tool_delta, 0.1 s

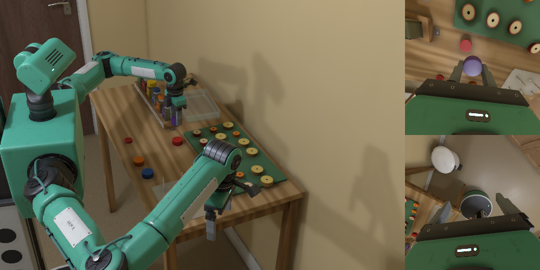R 51 869 908, 0 100 0, -37 0 -93, 110. L -101 1015 1644, 0 100 0, 46 0 -89, 44. Base. Camera 1154, 0 55 83, 100 -1 0

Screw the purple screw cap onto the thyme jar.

R500500500 L509462482500500451488 B500500500
